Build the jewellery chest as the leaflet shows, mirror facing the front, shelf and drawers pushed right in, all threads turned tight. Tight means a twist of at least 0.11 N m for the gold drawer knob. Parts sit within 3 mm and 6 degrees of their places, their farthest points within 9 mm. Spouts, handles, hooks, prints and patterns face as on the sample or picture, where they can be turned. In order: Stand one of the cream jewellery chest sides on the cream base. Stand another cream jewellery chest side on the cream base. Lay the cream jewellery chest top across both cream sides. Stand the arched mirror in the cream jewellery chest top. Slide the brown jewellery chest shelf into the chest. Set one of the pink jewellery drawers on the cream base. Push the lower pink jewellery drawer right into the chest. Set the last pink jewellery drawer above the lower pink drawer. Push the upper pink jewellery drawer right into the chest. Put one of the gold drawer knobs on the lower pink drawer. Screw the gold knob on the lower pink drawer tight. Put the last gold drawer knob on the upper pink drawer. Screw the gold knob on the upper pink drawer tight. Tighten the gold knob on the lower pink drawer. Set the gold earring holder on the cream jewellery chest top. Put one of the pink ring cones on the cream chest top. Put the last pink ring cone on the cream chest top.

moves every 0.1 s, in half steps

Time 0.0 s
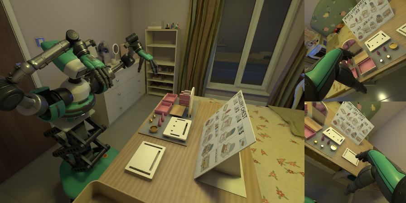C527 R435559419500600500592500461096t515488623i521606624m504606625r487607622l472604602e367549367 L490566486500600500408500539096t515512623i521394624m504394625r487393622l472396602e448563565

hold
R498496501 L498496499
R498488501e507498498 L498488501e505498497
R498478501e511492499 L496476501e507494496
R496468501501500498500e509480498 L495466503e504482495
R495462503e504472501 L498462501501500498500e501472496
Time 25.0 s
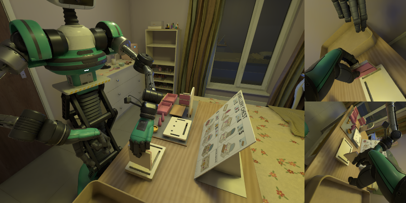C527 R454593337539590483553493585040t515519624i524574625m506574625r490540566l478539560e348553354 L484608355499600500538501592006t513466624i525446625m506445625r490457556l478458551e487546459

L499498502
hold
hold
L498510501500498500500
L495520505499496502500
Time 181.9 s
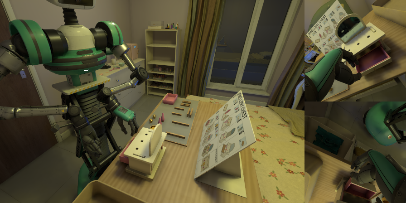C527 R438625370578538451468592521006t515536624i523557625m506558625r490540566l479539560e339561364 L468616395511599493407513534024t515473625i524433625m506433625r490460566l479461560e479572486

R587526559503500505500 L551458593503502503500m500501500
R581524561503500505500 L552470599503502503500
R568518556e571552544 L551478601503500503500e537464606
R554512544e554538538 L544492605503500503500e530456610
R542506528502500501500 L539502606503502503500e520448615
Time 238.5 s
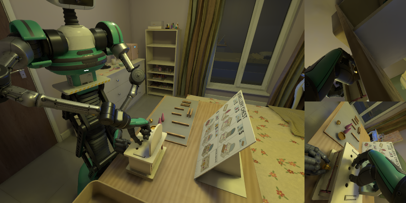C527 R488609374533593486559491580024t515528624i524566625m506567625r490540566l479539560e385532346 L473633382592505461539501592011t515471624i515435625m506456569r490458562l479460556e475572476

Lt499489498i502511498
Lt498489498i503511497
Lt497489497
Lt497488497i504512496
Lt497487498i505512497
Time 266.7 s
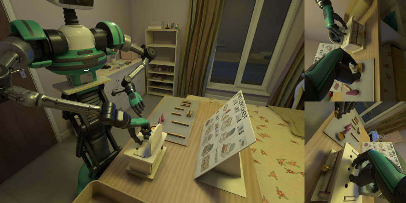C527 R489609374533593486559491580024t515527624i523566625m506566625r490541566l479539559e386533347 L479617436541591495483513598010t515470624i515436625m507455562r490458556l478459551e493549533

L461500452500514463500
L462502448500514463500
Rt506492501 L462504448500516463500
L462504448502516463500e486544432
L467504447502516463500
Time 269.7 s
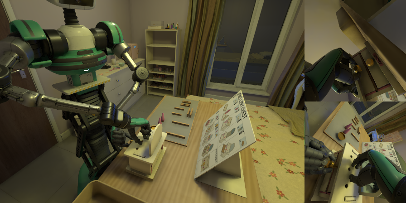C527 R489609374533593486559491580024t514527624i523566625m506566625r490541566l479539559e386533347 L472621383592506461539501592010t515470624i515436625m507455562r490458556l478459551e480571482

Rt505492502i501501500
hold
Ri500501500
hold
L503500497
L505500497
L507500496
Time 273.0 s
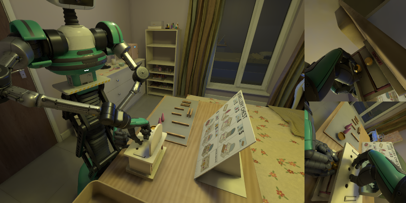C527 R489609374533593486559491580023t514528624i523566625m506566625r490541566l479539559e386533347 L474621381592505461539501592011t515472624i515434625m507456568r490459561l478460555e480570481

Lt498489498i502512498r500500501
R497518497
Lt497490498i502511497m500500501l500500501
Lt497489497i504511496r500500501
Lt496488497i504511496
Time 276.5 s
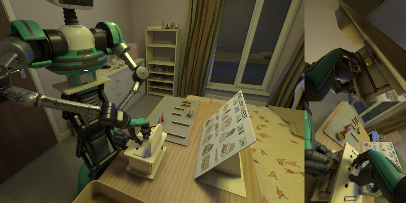C527 R489609374533593486559491580023t514528624i524566626m506566625r490541566l479539559e386533347 L474621381592505461539501592008t505468625i526435625m507456569r490459563l479460556e480570481

Lt510506499i489497500
Lt507499499i494503500
Lt503491499i498510499
Lt502487498i501513498
Lt499489498
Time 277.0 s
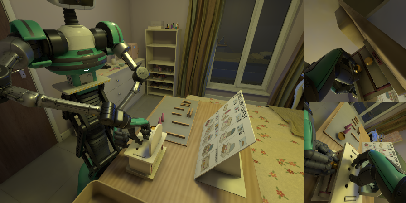C527 R489609374533593486559491580023t514528624i524566626m506566625r490541566l479539559e386533347 L475621381592505461539501592010t515470624i515436625m507456569r490459563l479460556e480570481

Lt498490498i502511498
Ri500501499 Lt498489498i503511497
Lt497489498i504511497
Ri500501500 Lt497488497i505512496
Lt497487497
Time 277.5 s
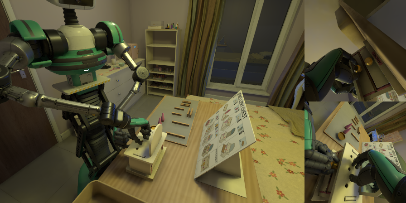C527 R489609374533593486559491580023t514528624i524567625m506566625r490541566l479539559e386533347 L474621381592505461539501592008t510469624i520436626m507456569r490459563l479460556e480570481

Ri500499500 Lt498486498i503513497
Ri500499500 Lt499486499
Li501513497
Lt497499500i503503499
Rt505492501 Lt494501499i504501499
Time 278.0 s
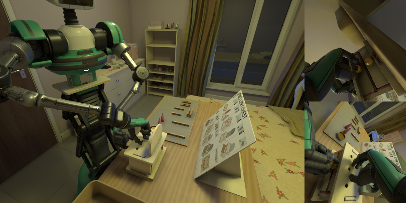C527 R489609374533593486559491580023t514528624i524566625m506566625r490541566l479539559e386533347 L474621382592505461539501592002t504465625i528439626m507456569r490459563l479460556e480570481

Lt493502499i503499499
Lt497505499i500497499
Rt505492502 Lt503508499i494494500
Lt509510499i488493500
Lt511508500i487495500
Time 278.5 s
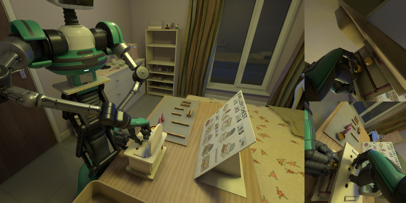C527 R489609374533593486559491580023t514528624i524566625m506566625r490541566l479539559e386533347 L475621381592505461539501592011t507471624i524433625m507456569r490459563l479460556e480570481

Lt508501500i491500500
Lt504493499i496507499
Lt502488498i500512498
Lt499488498i502512498
hold
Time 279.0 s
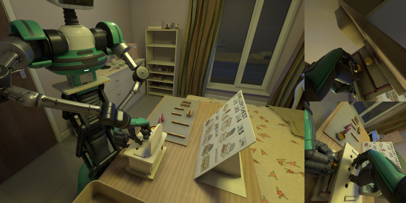C527 R489609374533593486559491580023t514528624i524566625m506566625r490541566l479539559e386533347 L475621381592505461539501592009t514470624i516436625m507456569r490459563l479460556e480570481

Lt498490498
Lt497489497i503511497
Lt497488498i504511497
Lt497487498i505512497
Lt497487498i504513497
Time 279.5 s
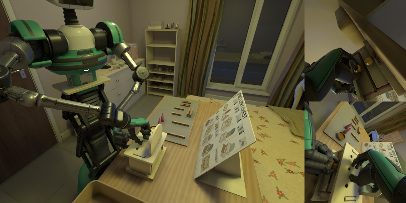C527 R489609374533593486559491580023t514528624i524566625m506566625r490541566l479539559e386533347 L474621382592505461539501592007t509468625i521436626m507456569r490459563l479460556e480570481

Lt499487498i503514497
Lt500487498
Lt496498500i502504499
Lt495500500i503501499
Lt494502499i504499499
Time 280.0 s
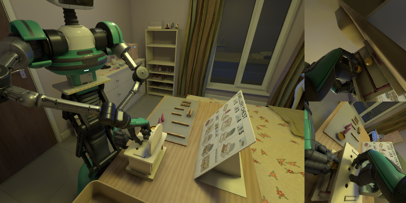C527 R489609374533593486559491580023t514528624i524566625m506566625r490541566l479539559e386533347 L474621382592505461539501592002t503465625i529439626m507456569r490459563l479460556e480570481

Lt496504499i502498499
Lt500507499i496495500
Lt506509499i489493500
Lt510509500i486494500
Lt510504500i490498500
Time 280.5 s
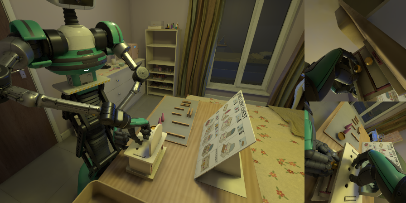C527 R489609374533593486559491580023t514528624i524566625m506566625r490541566l479539559e386533347 L475621381592505461539501592012t507471624i523433625m507456569r490459563l479460556e480570481

Lt506497499i495504499
Lt503490498i499511498
Lt502487498i501513498
Lt499489498
Lt498490498i502510498
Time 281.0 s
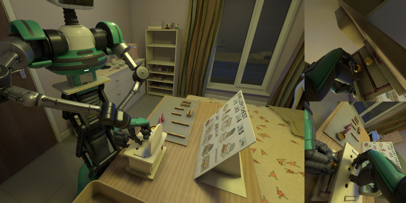C527 R489609374533593486559491580023t514528624i524566625m506566625r490541566l479539559e386533347 L474621381592505461539501592009t514470624i516436625m507456569r490459563l479460556e480570481

Lt497489498i503511497
Lt497488498i505511497
Lt497488498i505512497
Lt497487498i504513497
Lt498487498i502513497
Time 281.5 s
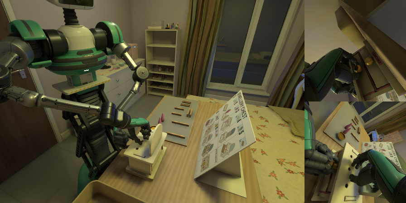C527 R489609374533593486559491580023t514528624i524566625m506566625r490541566l479539559e386533347 L474621382592505461539501592007t508468625i523437626m507456569r490459563l479460556e480570481

Lt499487498i501514496
Lt501487498
Rt506491501 Lt497499500i503503499
Lt495502500i504500500
Lt494503499i503499499
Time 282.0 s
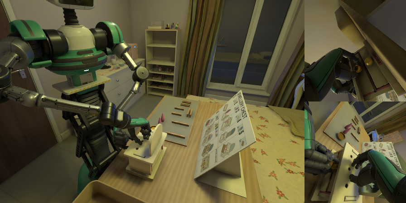C527 R489609374533593486559491580024t514527624i524566625m506566625r490541566l479539559e386533347 L474621382592505461539501592002t503465625i530439626m507456569r490459563l479460556e480570481

Lt498506499i498496499
Rt506492502 Lt504509500i492493500
Lt509510500i487493500
Lt511507500i488496500
Lt508499499i493502499
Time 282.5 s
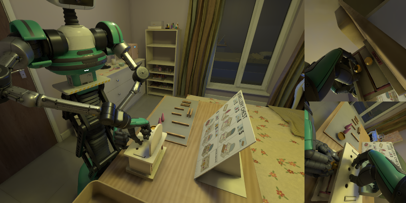C527 R489609374533593486559491580024t514527624i524566625m506566625r490541566l479539559e386533347 L475621381592505461539501592014t510473625i520432625m507456569r490459563l479460556e480570481

Rt506492502 Lt504492499i498508499
Lt501488498i500512498
Lt498489498i501512498
Rt506492502
Lt498489497i503511497
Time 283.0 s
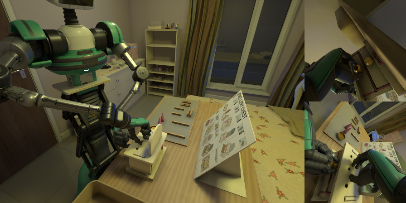C527 R489609374533593486559491580023t514528624i524566625m506566625r490541566l479539559e386533347 L475621381592505461539501592010t514470625i515436625m507456569r490459563l479460556e480570481

Lt497488497i504511497
Lt497488498i505511497
Lt497487498i505512497
Lt498486498i504513497
Lt499486498i502513497
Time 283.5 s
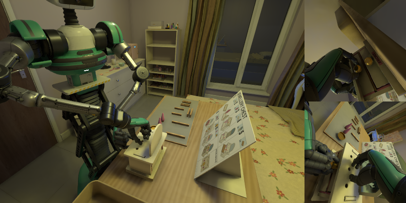C527 R489609374533593486559491580023t514528624i524566625m506566625r490541566l479539559e386533347 L474621381592505461539501592006t507468625i523437626m507456569r490459563l479460556e480570481

Li500513496
Lt497498500i502503500
Lt495501500i503501500
Rt505492501 Lt494502500i503499500
Lt496504499i500498499
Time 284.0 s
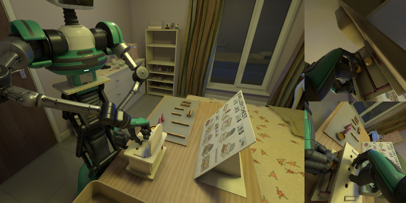C527 R489609374533593486559491580023t514528624i524566625m506566625r490541566l479539559e386533347 L474621382592505461539501592002t504465625i530439626m507456569r490459563l479460556e480570481

Lt501508499i494494499
Lt508510499i489493500
Lt511509500i487494500
Lt509503500i490499500
Lt505495499i496506499
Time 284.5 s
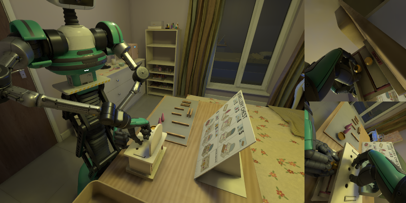C527 R489609374533593486559491580023t514528624i524566625m506566625r490541566l479539559e386533347 L475621381592505461539501592016t514474625i517431625m507456569r490459563l479460556e480570481

Lt502489498i499511498
Lt501487498i501512498
Lt499489498i502511498
Lt498490497
Lt497489497i504511497
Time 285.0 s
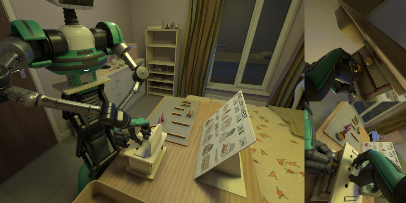C527 R489609374533593486559491580023t514528624i524566625m506566625r490541566l479539559e386533347 L475621382592505461539501592009t514470625i516436626m507456569r490459563l479460556e480570481

Lt496488498i504511497
Li505512497
Lt498487498i504513497
Lt499487498
Lt500487498i501513496
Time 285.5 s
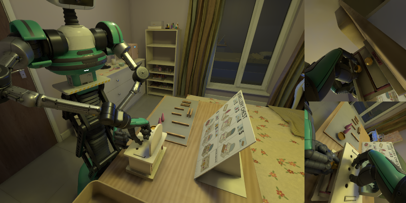C527 R489609374533593486559491580023t514528624i524566625m506566625r490541566l479539559e386533347 L474621381592505461539501592005t506466625i525438626m507456569r490459563l479460556e480570481

Ri500501501 Li499513496
Rt506492502 Lt495499500i503502499
Lt494502500i504500500
L503500497t495503499i503498499
Lt499506499i497495500
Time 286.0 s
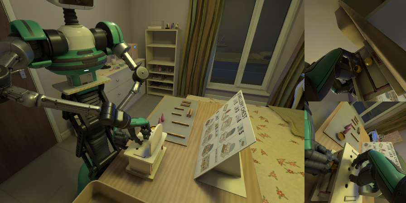C527 R489609374533593487559491580023t514528624i524566626m506566625r490541566l479539559e386533347 L474621382592505461539501592003t503465625i531439625m507456569r490459563l479460556e480570481

Lt505509499i491493500
Lt510509500i487494500
Ri501502500 Lt510505500i488498500
Lt507498499i494503499
Lt503491498i498509498
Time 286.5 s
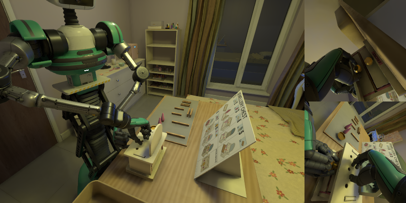C527 R489608374533593486559491580024t515528624i524567626m506566625r490541566l479539559e386533347 L475621381592505461539501592014t514473624i516433625m507456569r490459563l479460556e480570481

Lt502488498i501512498
Lt499489498i501511498
Rt505492501i500501499 Lt498490498i502511498
Lt498489497i503511497
Ri499500500 Lt497489498i504511497
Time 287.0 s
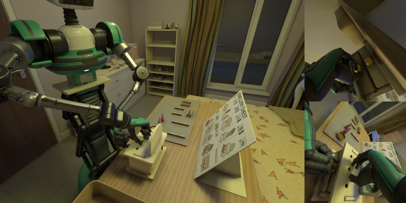C527 R489609374533593486559491580024t514528624i524567625m506566625r490541566l479539559e386533347 L475621381592505461539501592009t513470624i516436626m507456569r490459563l479460556e480570481

Rt505492502 Lt497488498i505511497
Ri500499500 Lt497487498i505512497
Ri500499500 Lt498486498i504513497
Lt499486498i501513497
Li499513496
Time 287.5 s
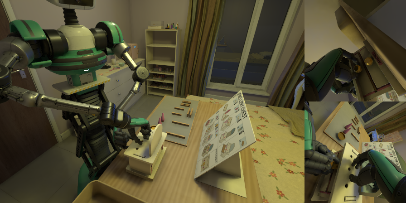C527 R489609374533593486559491580024t514528624i524567625m506566625r490541566l479539559e386533347 L474621381592505461539501592003t505465625i527439626m507456569r490459563l479460556e480570481

Lt497499500i502503499
Lt495501499i504500499
Lt494502499
Lt497505500i500497500
Lt502508500i493494500
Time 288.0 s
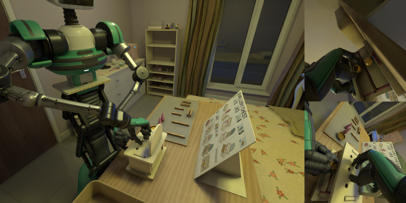C527 R489609374533593486559491580024t514528624i524567625m506566625r490541566l479539559e386533347 L474621381592505461539501592003t503465625i531439625m507456569r490459563l479460556e480570481

Lt509509500i488493500
Lt511508500i487495500
Lt509501499i492500500
Lt504494499i497507499
Lt502488498i500512498
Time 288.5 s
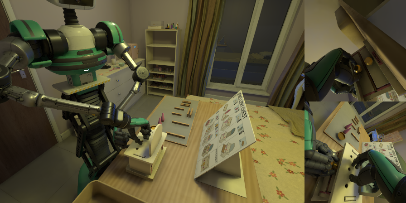C527 R489609374533593486559491580024t514528624i524567625m506566625r490541566l479539559e386533347 L475621381592505461539501592012t515472624i516434625m507456569r490459563l479460556e480570481

Lt498488498i501512498
hold
Lt498489497i503510497
Lt498489497i504511497
Lt497488497i505511496
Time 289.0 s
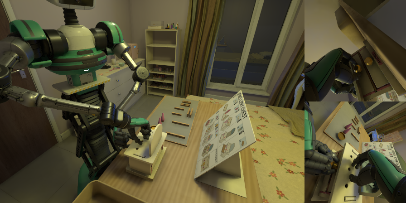C527 R489609374533593486559491580024t514528624i524567625m506566625r490541566l479539559e386533347 L475621381592505461539501592009t512470624i518436626m507456569r490459563l479460556e480570481

Lt497487498i504512497
Lt497486498i503513497
Rt504492501 Lt499486498i502513497
Lt500487498i500513496
Lt496498500i502504499
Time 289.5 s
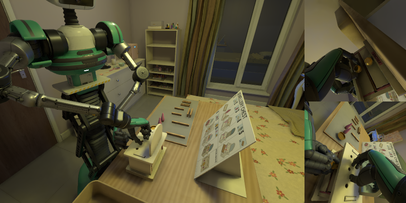C527 R489609374533593486559491580024t514528624i524566625m506566625r490541566l479539559e386533347 L475621381592505461539501592003t504465625i527439626m507456569r490459563l479460556e480570481

Lt495500500i503501500
Lt494502500i504500500
Lt496503499i502498499
Lt500507499i496495499
Lt506509499i489493500
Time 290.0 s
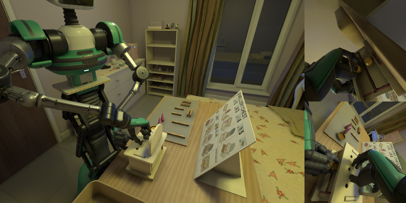C527 R489609374533593486559491580024t514527624i523566625m506566625r490541566l479539559e386533347 L474621381592505461539501592005t504466625i530437625m507456569r490459563l479460556e480570481

Rt505492502 Lt510509499i486494500
Lt510504500i490498500
Rt505493502 Lt506496499i495504499
Lt503490498i499510498
Lt501487498i500512498
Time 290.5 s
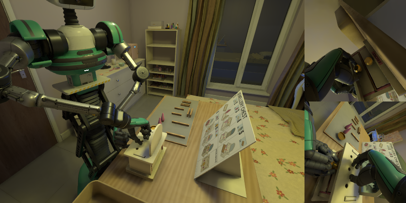C527 R489609374533593486559491580024t514528624i523566625m506566625r490541566l479539559e386533347 L475621381592505461539501592011t515471624i515435625m507456569r490459563l479460556e480570481

Lt499489498i502511498
Lt498490498
Lt497489497i504511497
Lt497488497i504511497
Lt497488498i505512497
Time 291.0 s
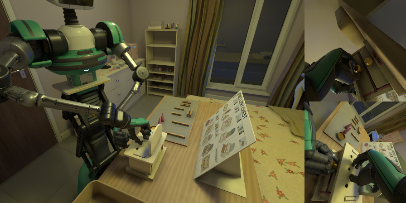C527 R489609374533593486559491580023t514528624i523566625m506566625r490541566l479539559e386533347 L475621381592505461539501592009t511469624i519436625m507456569r490459563l479460556e480570481

Lt498487498i504512497
Lt499487498i503513497
Lt500487499i501513497
Lt501487499i499513497
Rt506492501 Lt496499500i502502499
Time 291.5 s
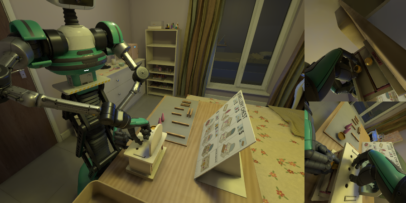C527 R489609374533593486559491580023t514528624i523566625m506566625r490541566l479539559e386533347 L474621381592505461539501592002t504465625i527439626m507456569r490459563l479460556e480570481

Lt494502499i504500499
Lt494503499i503499499
Lt498506499i499496499
Lt504509499i492493500
Lt509510499i487493500
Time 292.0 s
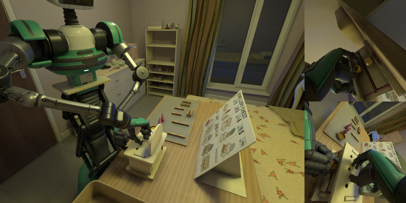C527 R489609374533593486559491580024t514528624i523566625m506566625r490541566l479539559e386533347 L475621381592505461539501592007t504468624i528435625m507456569r490459563l479460556e480570481

Lt511507500i488496500
Lt508499500i493502500
Lt504492499i498508499
Rt506493502 Lt501487498i500512498
Lt498489498i501511498
